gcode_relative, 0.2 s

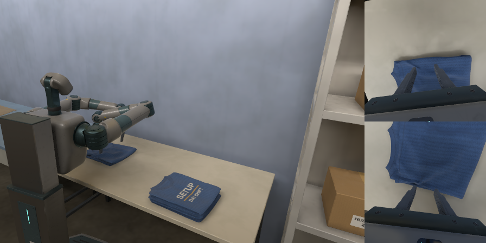R 425 55 886, 2 14 -99, -7 -99 -14, 60. L 665 37 884, 2 15 -99, -7 -99 -15, 60. Base. Camera -873 -1020 1664, 90 30 -32, 34 -94 5

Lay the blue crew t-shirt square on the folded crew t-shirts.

T1 G91 G1 X-0.3 Y-0.5 Z0.2
T2 G91 G1 X-0.3 Y-0.5 Z0.2
M100 (base) -5.9 -51.9 -1.6
